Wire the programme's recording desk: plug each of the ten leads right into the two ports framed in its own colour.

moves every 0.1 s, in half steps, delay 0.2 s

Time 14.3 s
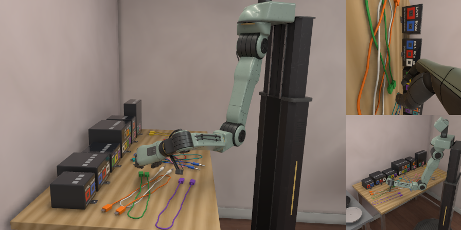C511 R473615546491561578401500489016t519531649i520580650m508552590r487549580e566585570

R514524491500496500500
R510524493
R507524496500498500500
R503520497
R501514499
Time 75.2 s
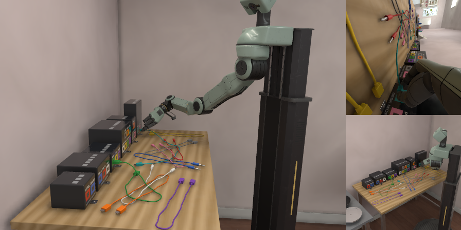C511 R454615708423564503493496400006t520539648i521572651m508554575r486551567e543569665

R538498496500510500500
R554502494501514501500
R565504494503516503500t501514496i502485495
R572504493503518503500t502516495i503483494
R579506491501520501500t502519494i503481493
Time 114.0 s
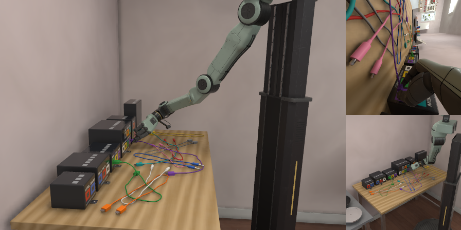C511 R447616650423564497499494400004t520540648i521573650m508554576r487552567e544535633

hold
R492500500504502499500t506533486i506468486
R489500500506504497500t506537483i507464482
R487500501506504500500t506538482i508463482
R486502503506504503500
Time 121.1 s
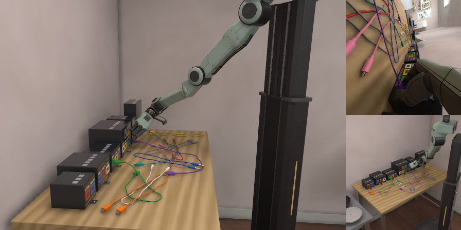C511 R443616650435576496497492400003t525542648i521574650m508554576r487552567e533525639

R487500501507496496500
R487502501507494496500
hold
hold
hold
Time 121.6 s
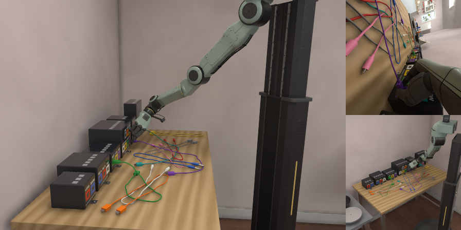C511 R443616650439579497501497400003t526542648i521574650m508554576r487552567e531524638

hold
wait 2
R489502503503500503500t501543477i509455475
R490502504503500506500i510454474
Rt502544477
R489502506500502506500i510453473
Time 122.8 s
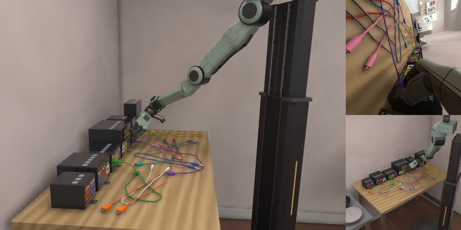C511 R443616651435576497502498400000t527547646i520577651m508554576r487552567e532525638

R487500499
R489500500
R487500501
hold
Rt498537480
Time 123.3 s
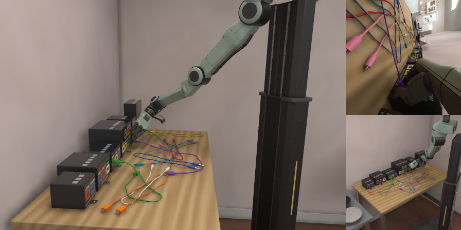C511 R443616651435576497502498400000t527547646i520578651m508554576r487552567e533525638

hold
hold
R494502500t496532484i509453477
R501502499t495528487i508457480
R508502497t495525489i508459483
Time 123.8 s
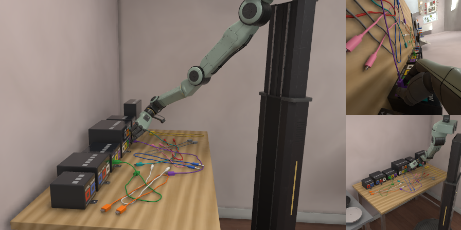C511 R443616651435576497502498400000t527547646i520578651m508554576r487552567e532525638

R516500496t496525489i507462484
R528502491i506465485
R537504489t501528488i506468486
R541506487t503527489i505469487
R540508489
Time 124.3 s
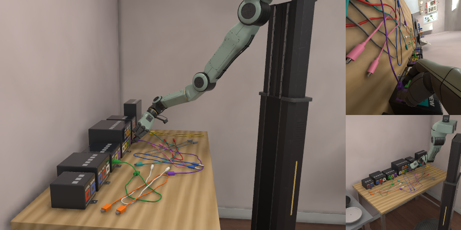C511 R449616649435576498502499400003t518542648i522574650m508554576r487552567e542535632

R528508491t505526490i504470488
R516506496t506526490
hold
Rt507526490
hold
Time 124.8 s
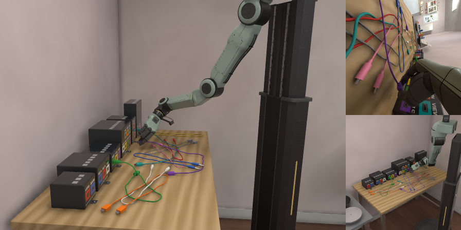C511 R456618648434575498502499400003t518542648i528573651m508554576r487552567e549540628

R501500499
R501500499500502500500t508524491i498473489
R503506494500508506500t509521493i497476491
R506510489501516513500t509519494i497478492
R508514486503520517500t507518494i499480492
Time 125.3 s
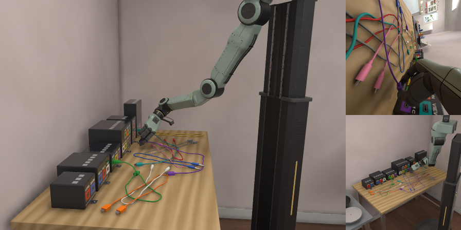C511 R455618648434575499500499400003t520542648i527573651m508554576r487552567e549540627

R510514484503520517500t502517494i501483494
R508516486504520516500t499516495i502485495
R506518489504518513500t498515495
R504516493501512510500i502486495
R503512497501506507500
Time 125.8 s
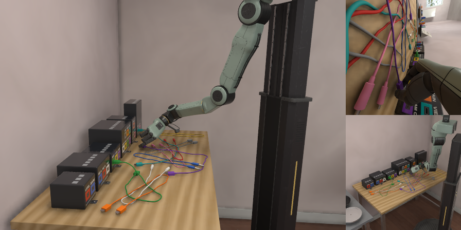C511 R457622644425564515481500402005t527540648i521573650m508554576r487552567e563548615

R501510499t499514496
R500508497
R500506497500500500500i502485496
hold
hold
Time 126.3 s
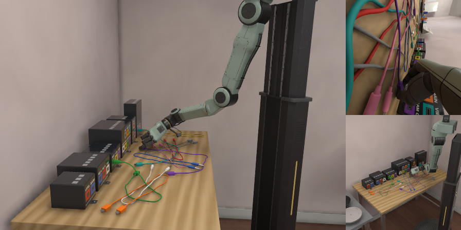C511 R458624644423562517478500402005t523540648i521574650m508554576r487552567e564549614

Rt503514496
Rt502510497i501489497
Rt501504499i501496499
Rt500499500i500501500
hold
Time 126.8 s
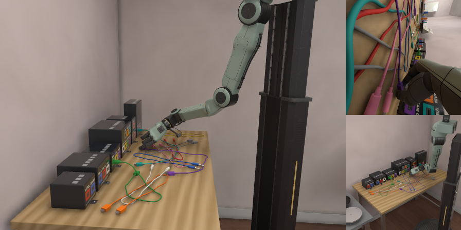C511 R458624644423562518478500402005t523540648i521574651m508554576r487552567e564549614

Rt501499500
Rt501499500i500500499
Rt501496500i499502499
Rt500491500i499507499m500498503r500499504
Rt499489500m500499505r500499506
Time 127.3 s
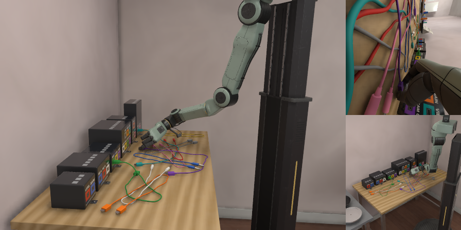C511 R458624644423562517478500402007t522539648i521576651m508554576r487552567e564549614

Rt499490500i500503500m500499509r500499506
Rt499493500m500499509r500499506
R500498500t499500500m500498505r500499506
R500496500t499503501i500499500m500500504r500498505
R503494500t500504501r500499503
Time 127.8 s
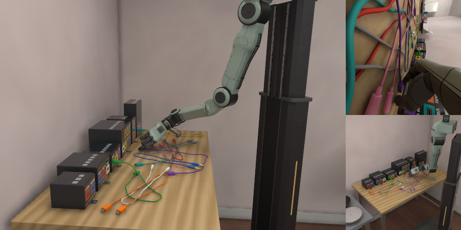C511 R458624644423562517478500402022t520527648i520582650m508552586r487550575e564549614

R507494499t500503500
R506496500m499501502
R503498500
hold
hold
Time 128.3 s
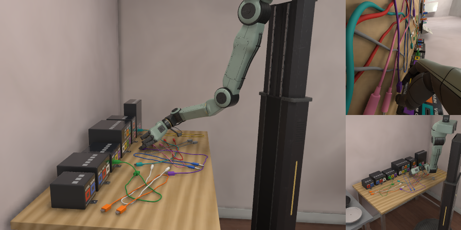C511 R459623644423562517478500402017t520531649i520582650m508552589r487548579e565549613

R501500496500508500500
R507502490500514500500
R510506487501514501500
R508506491501514501500
R506506494500510500500
R504506496500506500500
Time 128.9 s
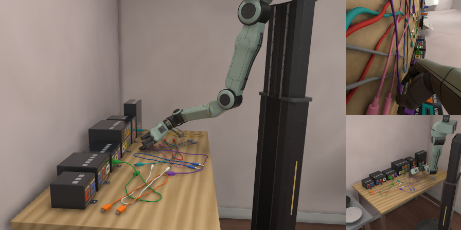C511 R460624642425562523471500404017t520531648i520582650m508552589r487548579e570551609

R501504499
R500504500
R500504500i500499500
R500504500500500500500
hold
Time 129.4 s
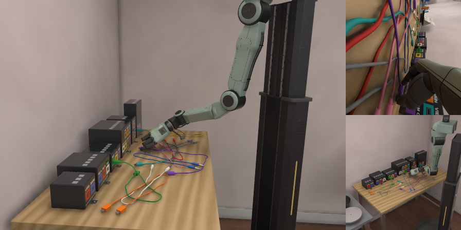C511 R461625642426561528465500406017t519531648i520582650m508552589r487548579e572552606

hold
R500502500t500503500i500496500
Rt500504500i500495500
Ri501494500
R500500500t500504500i501493499
Ri501493499
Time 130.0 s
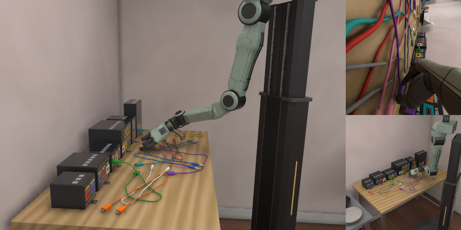C511 R461625642426561527465500406014t519533648i520581651m508552589r487549579e572552606

R500498500t500503500i501494500
R500494500t500503500
R500488500t500501500i500499500
R500484500t501506498i501494497m500500498r500500499
R500478500t501511497i501489496m500500496r500500496
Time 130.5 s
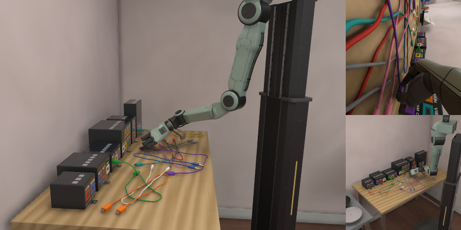C511 R461624642426561528465500406007t519537649i521573651m508553590r487548579e572552606

R500476500t501513496i502488496
R500474500t501513496m500500496r500500496
R500476500m500500496r500500497
R499480499r500500497
R499484499i501488496m500500496r500501497
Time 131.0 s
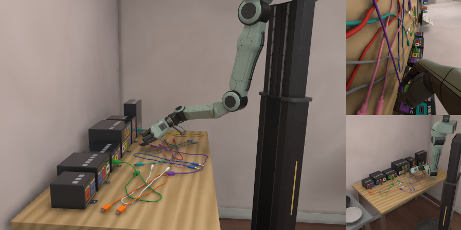C511 R461618642426562528465500406005t519538648i522572650m508553585r487549575e574552605

R500490500
R500496500m500500496r500501497
hold
Rm500500497r500501497
Rt502512497m500501497
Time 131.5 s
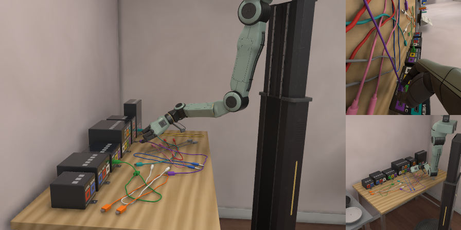C511 R461614642426562528465500406005t519539648i521572650m508553580r487550571e575552604

R499500501500498500500t502515496i502485495r500502499
R496502507499494501500t503525491i504476490m500501500
R492502514497488503500t504528490i505473489
R487504521497482503500m501500500
R483504525496478501500m500500499
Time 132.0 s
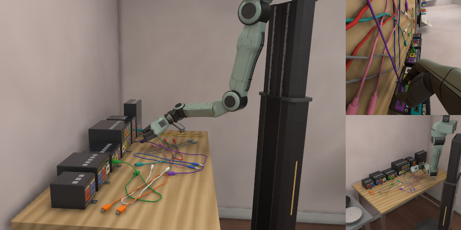C511 R460615642425561525469499405005t519539648i521572649m508554576r487552568e574552605

R483504525496478501500i505473488r499500499
R482504524496480501500
R480504517497482500500
R477500514497488500500
R477500509499494499500
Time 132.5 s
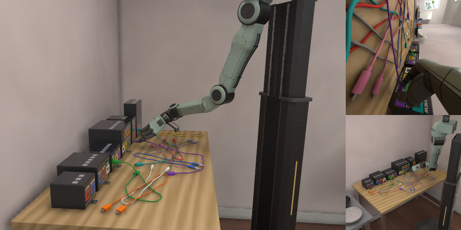C511 R455616648420559507488495401005t520539648i521572649m508554576r486552567e561547619

R479498504
R484498501500500500500
R490500499
R496500499
hold
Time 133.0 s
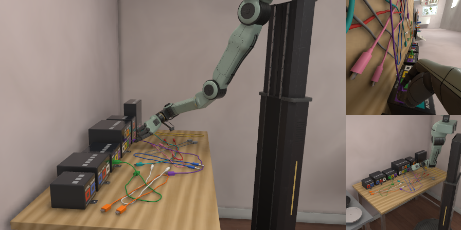C511 R450616650420560503492494401005t520539648i522572649m508554576r486552567e552541627

hold
hold
R494500500504500501500
R490502499507500501500
hold
R497500500
